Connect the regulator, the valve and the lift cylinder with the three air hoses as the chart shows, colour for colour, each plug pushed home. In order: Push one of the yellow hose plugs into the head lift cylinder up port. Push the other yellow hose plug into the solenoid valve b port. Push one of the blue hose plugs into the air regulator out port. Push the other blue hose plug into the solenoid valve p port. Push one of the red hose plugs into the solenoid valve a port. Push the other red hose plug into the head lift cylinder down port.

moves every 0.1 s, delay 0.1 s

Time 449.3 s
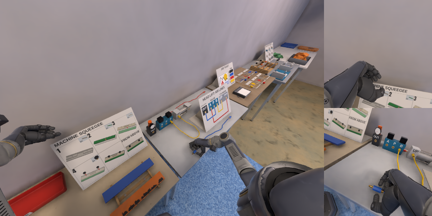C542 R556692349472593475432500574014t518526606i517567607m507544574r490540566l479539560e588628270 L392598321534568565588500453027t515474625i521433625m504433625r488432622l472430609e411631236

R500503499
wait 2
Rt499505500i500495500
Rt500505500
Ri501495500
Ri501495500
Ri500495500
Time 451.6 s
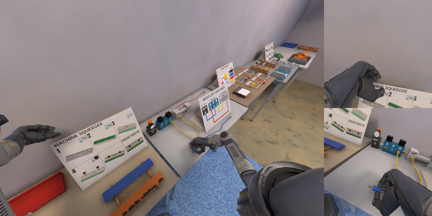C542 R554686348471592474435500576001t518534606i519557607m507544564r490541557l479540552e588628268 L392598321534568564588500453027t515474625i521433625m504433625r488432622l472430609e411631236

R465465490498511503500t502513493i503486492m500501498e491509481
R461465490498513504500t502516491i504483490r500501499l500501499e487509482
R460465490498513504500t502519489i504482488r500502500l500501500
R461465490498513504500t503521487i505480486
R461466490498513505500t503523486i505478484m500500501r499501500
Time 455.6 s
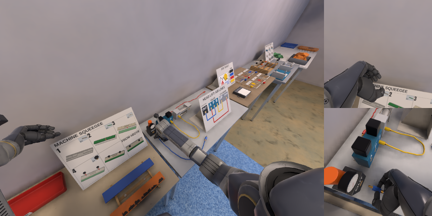C542 R492684372444583502572547551002t518534606i518557608m507545561r490544555l478542550e554628297 L392598321534568565588500453027t515474625i521433625m504433625r488432622l472430609e411631236

R494500507501501500500
R498500502
hold
hold
hold
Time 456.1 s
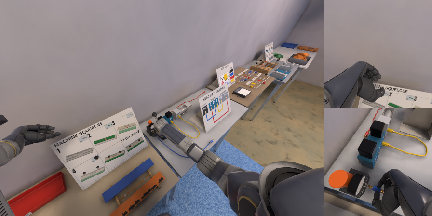C542 R490684374444583503572547551003t519534606i518557608m507546562r490544555l477542550e551626300 L392598321534568565588500453027t515474625i521433625m504433625r488432622l472430609e411631236

hold
hold
hold
R499501501
R498501502
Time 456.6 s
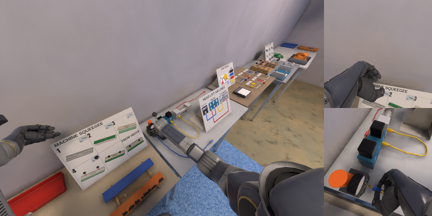C542 R490684374444583503572547551003t519534606i518557608m507546562r490544555l477542550e551626300 L392598321534568565588500453027t515474625i521433625m504433625r488432622l472430609e411631236

R498501502
R499500502
R500500502
R500500501
R499500501
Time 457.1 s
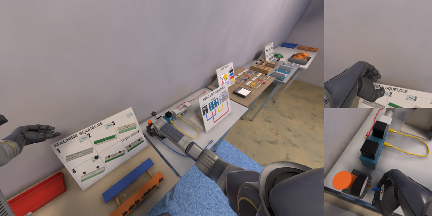C542 R489684376444583503572547551003t519534606i518557608m507546562r490544555l477542550e550625301 L392598321534568565588500453027t515474625i521433625m504433625r488432622l472430609e411631236

R499500501
R499501502
R499501502
R499500503t502511494i503487492m500499501r500500501
Rt502514493i503485491
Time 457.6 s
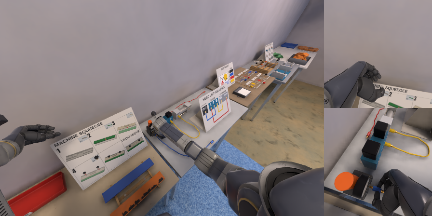C542 R488684377444583503572547551003t518534606i518557608m507546562r490544555l477542550e549624302 L392598321534568565588500453027t515474625i521433625m504433625r488432622l472430609e411631236

Rt503516492i504483489
R500500502t503518490i504481487l501500500
Rt504521488i505480485
Rt504523486i505478483
R499500502
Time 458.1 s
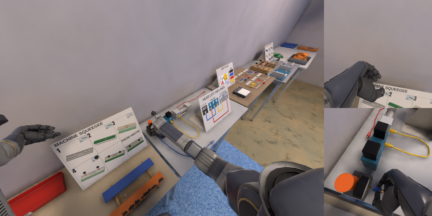C542 R488684377444583503572547551002t518534606i519557607m507545563r490544556l478542551e549624303 L392598321534568565588500453027t515474625i521433625m504433625r488432622l472430609e411631236

R497500504
R495499506
R495498506500501500500
R495498505499502500500
R494498505499502500500
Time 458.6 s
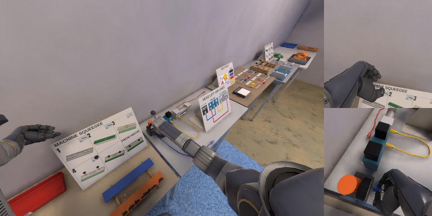C542 R487684379445583503573547550001t516534606i519557607m507545563r490544556l478542551e547623304 L392598321534568565588500453027t515474625i521433625m504433625r488432622l472430609e411631236

R494498506499503499500
R494497505500503499500
R494496505500503499500
R494496505499503500500
R493496505499502500500
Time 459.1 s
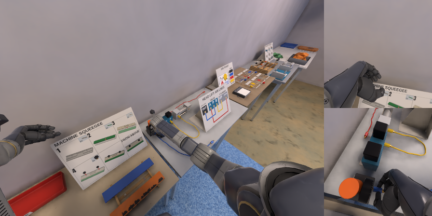C542 R486684379447585504577546545001t515535606i519557607m507545563r490544556l478542551e544621306 L392598321534568565588500453027t515474625i521433625m504433625r488432622l472430609e410631237

R494497505501499500500t506522486i505478485
R494498506502497501500
R494499506503496502500
R494499505
hold
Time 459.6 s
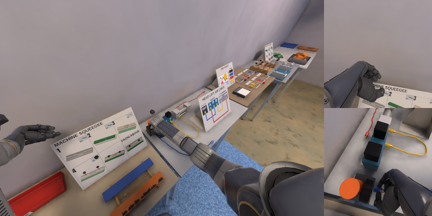C542 R486684380446584504576547546001t514535605i519557607m507545563r490544556l478542551e544621307 L392598321534568565588501453027t515474625i521433625m504433625r488432622l472430609e410631237

R493498505500500500500
hold
hold
hold
R493497505500501500500
R493496505499503500500
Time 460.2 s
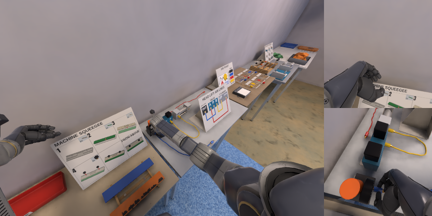C541 R486684380446584503576547545001t514535605i519557607m507545563r490544556l478542551e543621307 L392598322534568565588501453027t515474625i521433625m504433625r488432622l472430609e410631237

R492495505499504499500
R492495505500503499500
R493497505501499500500
R494498505502496502500
R494499505503495502500
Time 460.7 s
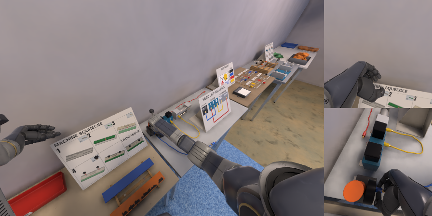C542 R486684380448585504579546540001t514535606i518557607m507545563r490544556l478542551e541619307 L392598321534568565588500453027t515474625i521433625m504433625r488432622l472430609e411631236

R494499505503496502500
R493499506501498501500
R493498506500500500500
hold
R493498506
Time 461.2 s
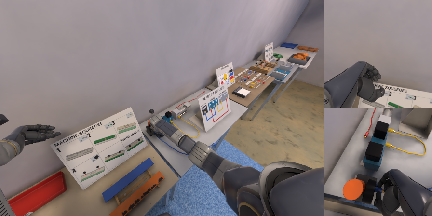C541 R485684381447585504578546543001t514535605i518557607m507545563r490544556l478542551e542620308 L392598322534568565588501453027t515474625i521433625m504433625r488432622l472430609e410631237

hold
hold
R499500501500500500500
R498498500501499501500
R499498499
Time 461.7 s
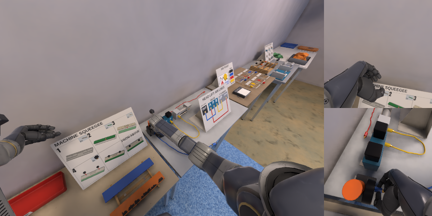C542 R486684380447585504578546542001t515535606i519557607m507545563r490544556l478542551e542620307 L392598321534568565588500453027t515474625i521433625m504433625r488432622l472430609e410631237

R500498497
R501498497
R500498497
hold
hold
